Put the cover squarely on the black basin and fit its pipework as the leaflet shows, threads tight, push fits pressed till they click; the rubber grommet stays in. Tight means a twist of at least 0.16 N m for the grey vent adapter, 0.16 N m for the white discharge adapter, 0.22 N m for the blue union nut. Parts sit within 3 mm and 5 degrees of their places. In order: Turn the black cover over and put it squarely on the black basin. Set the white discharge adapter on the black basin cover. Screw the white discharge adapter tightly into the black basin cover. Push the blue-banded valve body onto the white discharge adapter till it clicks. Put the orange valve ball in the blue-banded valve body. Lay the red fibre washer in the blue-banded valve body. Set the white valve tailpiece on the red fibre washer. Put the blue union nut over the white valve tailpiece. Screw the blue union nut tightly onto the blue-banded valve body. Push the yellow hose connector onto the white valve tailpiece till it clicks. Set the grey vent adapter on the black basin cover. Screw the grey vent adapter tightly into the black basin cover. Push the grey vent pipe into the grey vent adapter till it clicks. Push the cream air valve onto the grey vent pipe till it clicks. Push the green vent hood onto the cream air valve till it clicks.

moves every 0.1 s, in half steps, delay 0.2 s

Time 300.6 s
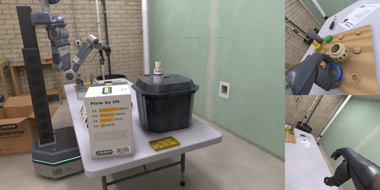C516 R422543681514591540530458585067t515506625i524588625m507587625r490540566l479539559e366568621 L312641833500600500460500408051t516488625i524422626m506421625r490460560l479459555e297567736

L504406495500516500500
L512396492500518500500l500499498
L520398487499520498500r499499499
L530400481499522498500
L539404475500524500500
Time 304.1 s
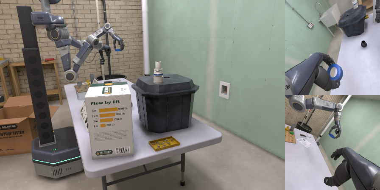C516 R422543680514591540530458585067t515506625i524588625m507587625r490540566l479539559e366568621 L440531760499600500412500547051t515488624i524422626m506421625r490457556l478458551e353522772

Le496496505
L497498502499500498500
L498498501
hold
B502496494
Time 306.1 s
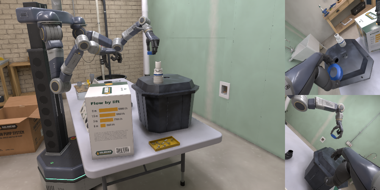C516 R454543562534591525573458554067t515506625i524588625m507587625r490540566l479539559e375568548 L515530616500600500455500589051t516488624i524422626m506421625r490457556l478458551e447519681

B517463450
B514470459
L497498507 B511478470
B507486480
B503494491
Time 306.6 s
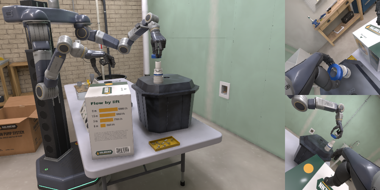C516 R449543521538591519582458539067t515506625i524588625m507587625r490540566l479539559e368568520 L519530562500600500473500596051t516488624i524422626m506421625r490457556l478458551e466519635

hold
hold
hold
hold
hold
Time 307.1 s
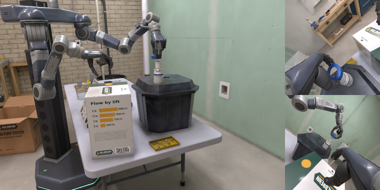C516 R447542517539591517583458537067t515506625i524588625m507587625r490540566l479539559e366568516 L518530556500600499475501597051t516488624i524422626m506421625r490457556l478458551e468519627

Lt500477496i498511498
hold
hold
L504506507
L508514509
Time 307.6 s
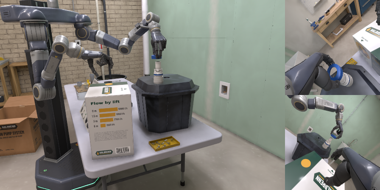C516 R448543517539591517583458537067t515506625i524588625m507587625r490540566l479539559e366568516 L519530556500600499476501597051t515488624i523422625m506421625r490457556l478458551e468519627

L508520509
L507522507
L503526505
L499528503
L498528501
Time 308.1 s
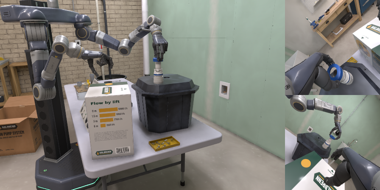C516 R448543517539591517583458537067t515506625i524588625m507587625r490540566l479539559e366568516 L521535557500600499476501597051t515488624i523422625m506421625r490457556l478458551e467521628

L498530501
L497530502
L497528502
L498524501
L497520499
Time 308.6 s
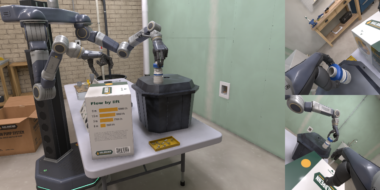C516 R448543517539591517583458537067t515506625i524588625m507587625r490540566l479539559e366568516 L521544558500600499475500597051t515488624i523422625m506421625r490457556l478458551e465526629

L497512499
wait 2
Lt500488499i499505500m500506499
Lt500499500i500500501m500501500
Lt500501500i500499500m500499500
Lt500502500i500498500m500497500
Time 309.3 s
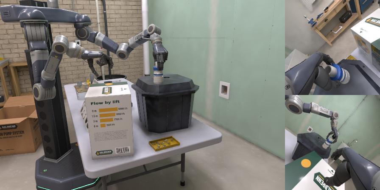C516 R448543517539591517583458537067t515506625i524588625m507587625r490540566l479539559e366568516 L521547558500600500476500597054t515490624i523421626m506421626r490457556l478458551e464528629

Lt500503500i500496499m500496500
Lt500506500i500493500m500493500r500501502l500501501
Lt500504500r500503503l500500503
Lt500501500r500502506l500501504
Lr500501504
Ll501502504
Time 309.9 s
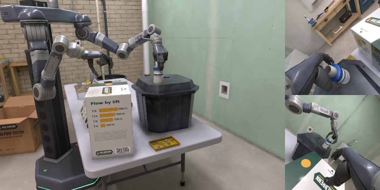C516 R448543517539591517583458537067t515506625i524588625m507587625r490540566l479539559e366568516 L521548558500600499476500597067t515495624i523414626m506413626r490460559l478459553e464528629

L498498501500476500500t500499500r500500502
L498498501500434500500r500500502l501501503
L497500502500408500500r500500502
L496498500500400500500r500500502l500500502
L497498499500398500500r500500502l500500501e497506476
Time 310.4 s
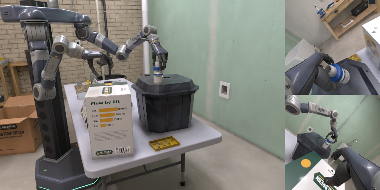C516 R448543517539591517583458537067t515506625i524588625m507587625r490540566l479539559e366568516 L521548558500600500446500584066t515494624i523413626m506413626r490460564l479461558e462532630

L499498498502396499500
L498498501502396499500
L498498501500398500500
L497498499500420500500
L497498499502462499500
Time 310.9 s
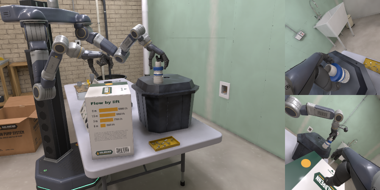C516 R448543517539591517583458537067t515506625i524588625m507587625r490540566l479539559e366568516 L521548558500600500400500502066t515494624i523413626m506413626r490460566l479461560e461534622

Lt500491500i500507500m500508500
L498500504t500488500i500511500m500512500
Lt500489500i500511500m500511500
Lt500499500i500499500m500500499
Lt500498500r500499498l500500498
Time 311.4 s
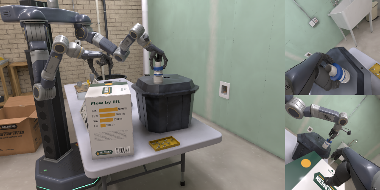C516 R448543517539591517583458537067t515506625i524588625m507587625r490540566l479539559e366568516 L521547558501600500403501476053t515488625i524419626m506419626r490460566l479461560e461531614

Lm500500499r500500497
Lt500496500i500503500m500503500r500500497l501500497
Lm500504500r500500497
Lr500499498l501499498
Li500502499
Lt500498500m500502500
Lt500499500i500501500m500501500l500501500
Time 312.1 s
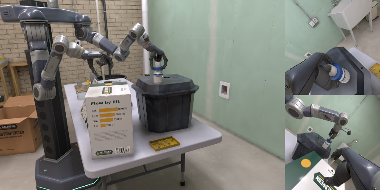C516 R448543517539591517583458537067t515506625i524588625m507587625r490540566l479539559e366568516 L521547558501600500403501476054t515487625i524418626m506418626r490459561l479460556e461531614

L498498501500498500500t500501500i500499501m500499500r500501501l500501501
Lt500502500i500498501m500498500
Lt500498500i500501500m500502500r500500505l500500504
Lt500495499i500503499m500504499r500500502l500500502
Lr500499500l500499499
Lr500500497
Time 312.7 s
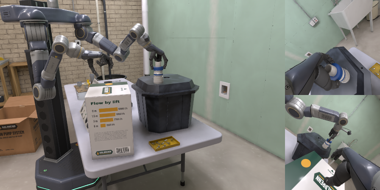C516 R448543516539591517583458537067t515506625i524588625m507587625r490540566l479539559e366568516 L521547558501600500403501475055t515488625i524417626m506417626r490460564l479461558e461531614

L498498501l500500498
Lr500499498l500500498
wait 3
L499498503
hold
hold
L498498504498546501500e501510542
L498498504498594501500
L498500504500608500500
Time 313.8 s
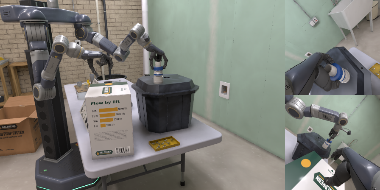C516 R448543516539591517583458537067t515506625i524588625m507587625r490540566l479539559e366568516 L521548558501600500403501475054t515488624i524418625m506418625r490459561l478460555e461531614

L498500504500610500500
L499498503500610500500
L499500503498610501500
L499498503498610501500
L499498503497608499500
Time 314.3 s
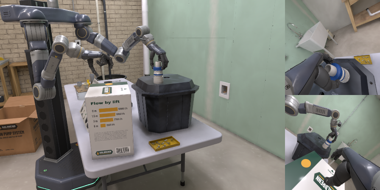C516 R448543517539591517583458537067t515506625i524588625m507587625r490540566l479539559e366568516 L521548558500600501425499566054t516487624i524418625m506418625r490459561l478460555e461534629

L498498501497600499500
L500498500498590501500
L498498501498570501500t499498500i500501500m500501500
L497498499499534498500t499500500i500501500m500501500
L498498501500494500500t500501500i500499500m500499500
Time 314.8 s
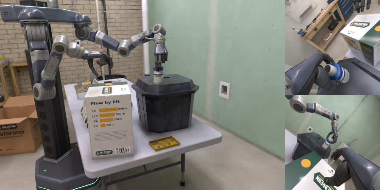C516 R448543517539591517583458537067t515506625i524588625m507587625r490540566l479539559e366568516 L521548558500600500511500599054t516487624i524418625m506418625r490459561l478460555e467520624

L497498502500452500500t500502500i500497500m500497500e489542538
L498498501500424500500t500503500i500496500m500496500
L497500502500410500500
L498498501500402500500m500499500r500500502l500500502
L497498499500396500500t499501500r500501503l501501502
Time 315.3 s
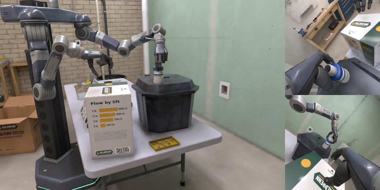C516 R448543517539591517583458537067t515506625i524588625m507587625r490540566l479539559e366568516 L521548558500600500494500600059t516490624i524416625m506416625r490459561l478460555e466524628

L496498498500392500500l501501503
L496498498500390500500i499500500r500501503e495510477
L497498499500390500500l500500502
L499498498500390500500
L500498500502392499500t500497500i500502500m500501500l500500501
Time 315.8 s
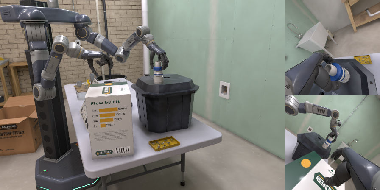C516 R448543517539591517583458537067t515506625i524588625m507587625r490540566l479539559e366568516 L521548558500600500413500549062t515492624i524414625m506414625r491460564l479461558e461534629

L498498501502424499500t500489500i500511500m500510500
L496498500502468499500t500496500i500502500m500501500
Lt500496500i500501500m500501500r499500498l500499498
L499500503501500502500i500499500m500499500r500500497
Lt501495500i500503500m500502500r500500497l500500497
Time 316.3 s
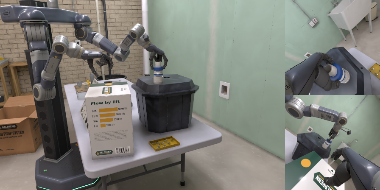C516 R448543516539591517583458537067t515506625i524588625m507587625r490540566l479539559e366568516 L521548558501600500403501476054t515488624i524419625m506419625r491460566l479461559e462531615

Lr500499497l500500498
Li500502500
L498500501500532500500t500495500e502506529
L498500501500578500500l501500499
L498500504500604500500
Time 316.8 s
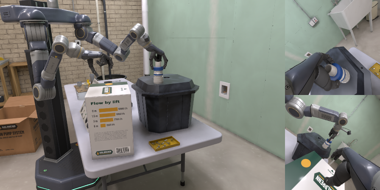C516 R447543516539591517583458537067t515506625i524588625m507587625r490540566l479539559e366568516 L521548558500600500402501479054t515488624i524419625m506418625r490459561l478460556e462530615

L498500504498610501500
L499500503498610501500
L499500503500610500500e509482532
L499500503497608499500
L499500503497606499500
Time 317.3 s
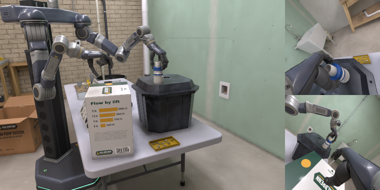C516 R448543517539591517583458537067t515506625i524588625m507587625r490540566l479539559e366568516 L521548558500600501427499569054t516487624i524418625m506418625r490459561l479460555e461534630

L500498500498600501500
L499500498498592501500
L497500499497582499500t499497500
L497498499497550499500t499499500i500501500m500501500
L497498499500512500500t500501500i500499500m500499500
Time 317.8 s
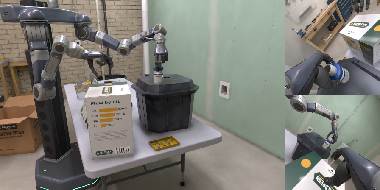C516 R448543517539591517583458537067t515506625i524588625m507587625r490540566l479539559e366568516 L521548558500600500512500599054t516487625i524418625m506418625r490459561l479460555e467522626

L497498499500468500500t500502500i500497500m500497500
L498500501500432500500t500502500i500496500m500496500
L497498502500414500500t500502500i500498500m500498500e476560551
L497498502500404500500t500502500r500500502l500500502
L496498500500398500500t499502500
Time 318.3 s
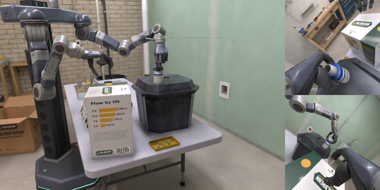C516 R448543517539591517583458537067t515506625i524588625m507587625r490540566l479539559e366568516 L521548558500600500492500600060t516490625i524415625m506415625r490459561l479460555e466523627

L496498498500396500500r500500502l500501502
L498498497500396500500r500500502l500500502
L499498498500394500500r500500502l500500502
L497498499500392500500r500500502e506490446
L497498499500390500500
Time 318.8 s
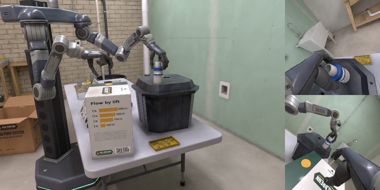C516 R448543517539591517583458537067t515506625i524588625m507587625r490540566l479539559e366568516 L521548558500600500413500549062t515492625i524415625m506414625r490459564l479461558e461533631

L498498501502404499500t500495500i500506500m500506500r500501501
L498498501502446499500t500499500i500504500m500505500
Lt500496500i499502500m500502500r500500499l501500499
L498500504501498502500t500496500i499501500m500501500r500500497l501500498
Lt500495500l500500497
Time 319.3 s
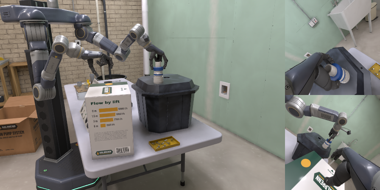C516 R448543516539591517583458537067t515506625i524588625m507587625r490540566l479539559e366568516 L521548558501600500403501476056t515490625i524419625m506418625r490460566l478461559e462530616

L498498501i500502500r500500497
Li500503500m500502500l500499498
L498500501500514500500r500499498
L498500501500556500500e500512545
L498500501500592500500
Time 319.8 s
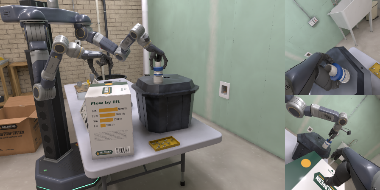C516 R448543516539591517583458537067t515506625i524588625m507587625r490540566l479539559e366568516 L521548558500600500403500477055t515489625i524419625m506419626r490460562l479460555e462529616

L497500502498606501500
L498500501498608501500
L498500501500608500500
L498498501499606498500e511478524
L498500501498604501500
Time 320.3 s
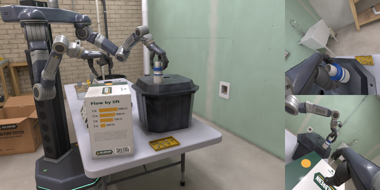C516 R448543517539591517583458537067t515506625i524588625m507587625r490540566l479539559e366568516 L521548558500600501421500561054t515488625i524419626m506419626r490459561l479460555e461533630

L498500501498602501500
L498498501498596501500
L498498501500588500500
L498498501499568498500t499498500i500501500m500501500
L497498502497534499500t500499500i500501500m500501500
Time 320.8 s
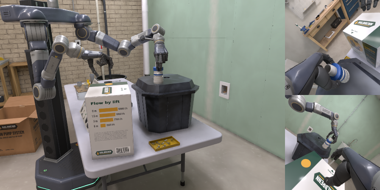C516 R448543517539591517583458537067t515506625i524588625m507587625r490540566l479539559e366568516 L521548558499600500503500600054t515488625i524419626m506419626r490459561l479460555e466523628

L497498502500494500500t500501500i500499500m500498500
L497500502502452499500t500503500i500497500m500497500
L497500502502424499500m500497500
L498498501500410500500i500498500m500498500e475556549
L498498501500400500500i500499500
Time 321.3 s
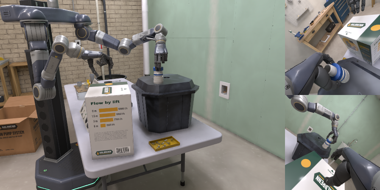C516 R448543517539591517583458537067t515506625i524588625m507587625r490540566l479539559e366568516 L521548558500600500502500600059t515490625i524417626m506416626r490459561l479460555e467520626

L497498499500396500500m500499500r500500502l500500501
L498498497499396498500l500500502
L497498499499396498500
L497498499500392500500r500500502l500500502
L499500498500390500500e510482437
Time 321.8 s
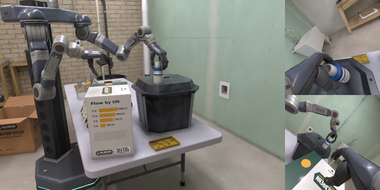C516 R448543517539591517583458537067t515506625i524588625m507587625r490540566l479539559e366568516 L521548558500600500419500559061t515491625i524415626m506415626r490459563l478460556e462532633

L500500500500392500500t500501500m500501500r500501503l500501503
L498498501500420500500t500492500i500509500m500509500
L496498500503464501500t500490500i500511500m500511500
L497498502503490501500t500490500i500505500m500506500
Lt500499500i499500500m500501499l501500499
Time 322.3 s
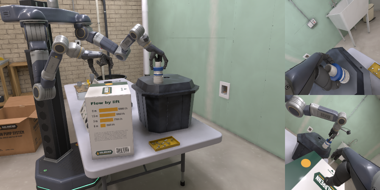C516 R448543516539591517583458537067t515506625i524588625m507587625r490540566l479539559e366568516 L521548558501600499403501477054t515489625i524419626m506419626r491460566l478461560e463529618

Lt501498499i499501499m500502498r500500498l501500498
Lr500500497l501500497
Lm500503499
L498498501500530500500r500500497l500500498
L498498501498574501500l500499498
L497498502498602501500r499499498e495518574
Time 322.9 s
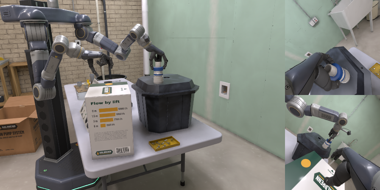C516 R448543516539591517583458537067t515506625i524588625m507587625r490540566l479539559e366568516 L521548558501600500403501475054t515489624i524419625m506419625r491460564l479461557e463529616

L497498502500608500500t499497500
L498498501500608500500
L497498499498606501500t499498500i500503500
L497498499497604499500
L498498501497604499500
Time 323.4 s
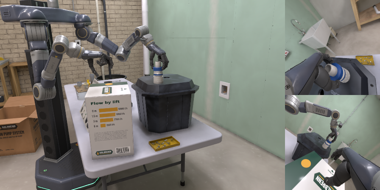C516 R448543517539591517583458537067t515506625i524588625m507587625r490540566l479539559e366568516 L521548558500600501420499559054t515488624i524419625m506419625r490459561l479460555e462532632

L497498502498600501500m500502500
L497498502500592500500
L498498501500584500500i500502500
L497498502500556500500t500499500i500501500m500501500
L497498502499520498500t500501500i500499500m500499500
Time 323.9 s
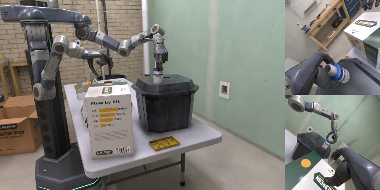C516 R448543516539591517583458537067t515506625i524588625m507587625r490540566l479539559e366568516 L521548558500600500501500600054t515488624i524419625m506419625r490459561l479460555e467522628

L497498502499476498500t500502500i500498500m500498500
L497498502500438500500t500503500i500497500m500497500e486550552
L498500504500416500500t500503500i500497500m500497500
L498500501500406500500t500502500
L497498499500400500500e471554511
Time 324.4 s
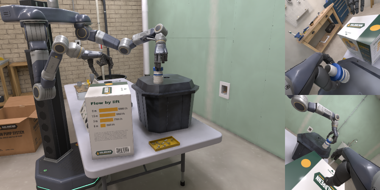C516 R448543517539591517583458537067t515506625i524588625m507587625r490540566l479539559e366568516 L521548558500600500503500600058t515490624i524417625m506417625r490459561l479460555e467521628

L496498498500396500500m500499500r500500501l500500501
L498498497500396500500r500500502l500501502
L499498498500394500500l500501503
L497500499500392500500r500500502
L497500499502390499500r500500502
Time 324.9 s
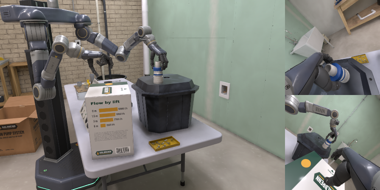C516 R448543517539591517583458537067t515506625i524588625m507587625r490540566l479539559e366568516 L521548558500600500421500561062t515492624i524415625m506415625r490460562l478460556e461533631

L498498501503398501500t500495500i500505500m500504500r500500503l501500502
L497498499503436501500t500488500i500511500m500511500
Lt500495500i500502500m500502500r500500501l501500500
L498500504500496500500t501496500i500501500m500500499r500500497l500500497
hold
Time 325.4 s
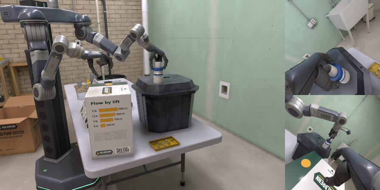C516 R448543516539591517583458537067t515506625i524588625m507587625r490540566l479539559e366568516 L521548558501600500403501477054t514488624i524419625m506419626r490460566l479461560e462530616

Lt501495500i499503500m500502500r500500497
Lr500499498l500499498
Lr500499498
hold
hold
hold
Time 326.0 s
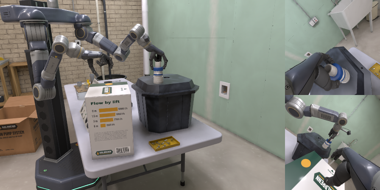C516 R448543516539591517583458537067t515506625i524588625m507587625r490540566l479539559e366568516 L521548558501600500403501475054t515488624i524419625m506419625r490459561l478460555e462530615

hold
L499502503500546500500e501510539
L498502501500594500500
L499500503500608500500
L499500503500608500500
L498500501498608501500
L498500501498606501500
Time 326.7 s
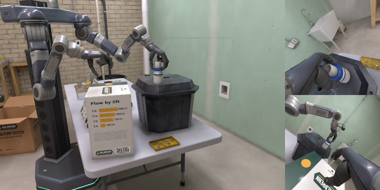C516 R448543517539591517583458537067t515506625i524588625m507587625r490540566l479539559e366568516 L521548558500600501408500539054t516488625i523419625m506419625r490459561l478460555e461534627

L498500501498604501500
L498500501498604501500t498496500i500503500
L498500501497598499500
L498500501499590498500
L498500501500576500500t499498500i500502500
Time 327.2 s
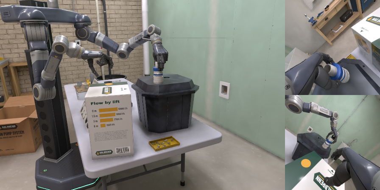C516 R448543517539591517583458537067t515506625i524588625m507587625r490540566l479539559e366568516 L521548558500600500483500598054t516487625i524418625m506418625r490459561l478460555e464528630

L497500502498542501500t500499500i500501500m500501500
L497500502500502500500t501501500i500499500m500499500e502492503
L497500502502460499500t501503500i500497500m500497500
L497500502500428500500t501503500i500497500m500496500
L498498501500412500500
